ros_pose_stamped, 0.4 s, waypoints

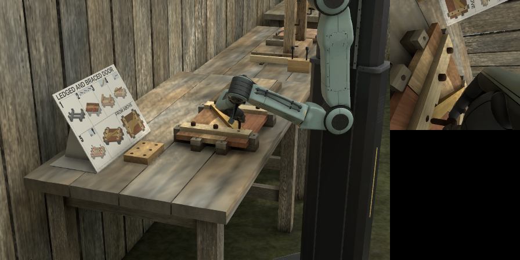R 103 -313 120, -71 4 -70, -9 -100 3, 3, tips 22 40 149, 22 71 150, 8 54 76, -13 52 67. Base. Camera 1823 847 870, -73 -58 -36, -62 79 -1
pose: {position: {x: 0.1029, y: -0.3132, z: 0.1198}, orientation: {x: -0.921, y: 0.049, z: 0.387, w: 0.003}}
gripper: {position: 0.0031}
thumb: {thumb_x: 0.0217, thumb_y: 0.0403, thumb_z: 0.1488}
index: {index_x: 0.0219, index_y: 0.0712, index_z: 0.1500}
middle: {middle_x: 0.0084, middle_y: 0.0537, middle_z: 0.0757}
ring: {ring_x: -0.0135, ring_y: 0.0522, ring_z: 0.0667}
base: {forward: 0.0000, left: 0.0000, turn_left: 0.000}

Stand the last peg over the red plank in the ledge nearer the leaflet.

pose: {position: {x: 0.1045, y: -0.3155, z: 0.1156}, orientation: {x: -0.919, y: 0.050, z: 0.390, w: 0.000}}
gripper: {position: 0.0000}
thumb: {thumb_x: 0.0229, thumb_y: 0.0518, thumb_z: 0.1456}
index: {index_x: 0.0234, index_y: 0.0597, index_z: 0.1460}
middle: {middle_x: 0.0083, middle_y: 0.0538, middle_z: 0.0759}
ring: {ring_x: -0.0134, ring_y: 0.0518, ring_z: 0.0670}
